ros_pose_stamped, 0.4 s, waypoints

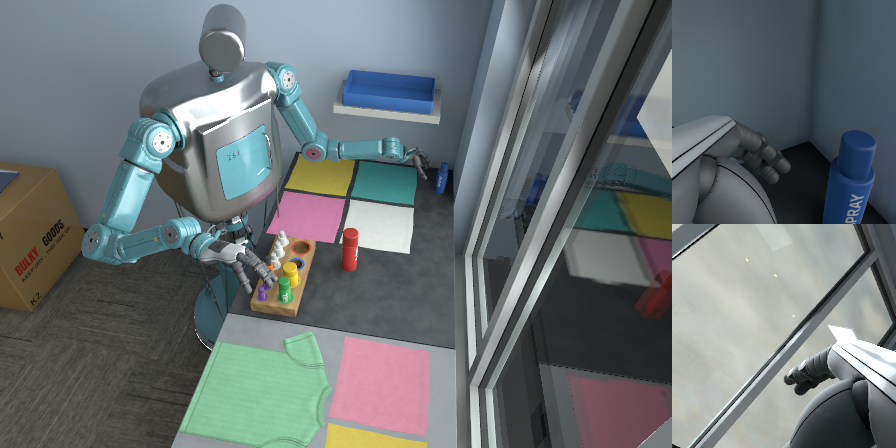R 558 -350 383, 74 7 -67, 66 6 74, 96, tips 15 -12 123, 21 106 124, 4 106 125. L 446 635 92, 59 24 -77, 38 -92 1, 68, tips 15 -5 124, 21 -88 126, 4 -88 125. Base. Camera 1103 -778 1193, -45 58 -68, 78 63 2
right_pose: {position: {x: 0.5578, y: -0.3497, z: 0.3833}, orientation: {x: 0.616, y: 0.674, z: 0.300, w: 0.276}}
right_gripper: {position: 0.0960}
right_thumb: {thumb_x: 0.0151, thumb_y: -0.0121, thumb_z: 0.1231}
right_index: {index_x: 0.0212, index_y: 0.1057, index_z: 0.1242}
right_middle: {middle_x: 0.0041, middle_y: 0.1063, middle_z: 0.1253}
left_pose: {position: {x: 0.4459, y: 0.6351, z: 0.0919}, orientation: {x: -0.923, y: -0.184, z: -0.331, w: 0.063}}
left_gripper: {position: 0.0681}
left_thumb: {thumb_x: 0.0152, thumb_y: -0.0054, thumb_z: 0.1245}
left_index: {index_x: 0.0208, index_y: -0.0884, index_z: 0.1257}
left_middle: {middle_x: 0.0043, middle_y: -0.0885, middle_z: 0.1255}
base: {forward: 0.0000, left: 0.0000, turn_left: 0.000}

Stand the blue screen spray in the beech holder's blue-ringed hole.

right_pose: {position: {x: 0.5578, y: -0.3498, z: 0.3834}, orientation: {x: 0.616, y: 0.674, z: 0.300, w: 0.276}}
right_thumb: {thumb_x: 0.0150, thumb_y: -0.0120, thumb_z: 0.1231}
right_index: {index_x: 0.0212, index_y: 0.1056, index_z: 0.1243}
left_pose: {position: {x: 0.4503, y: 0.6424, z: 0.0917}, orientation: {x: -0.922, y: -0.189, z: -0.331, w: 0.065}}
left_gripper: {position: 0.0680}
left_thumb: {thumb_x: 0.0153, thumb_y: -0.0057, thumb_z: 0.1244}
left_index: {index_x: 0.0208, index_y: -0.0886, index_z: 0.1257}
left_middle: {middle_x: 0.0044, middle_y: -0.0887, middle_z: 0.1255}
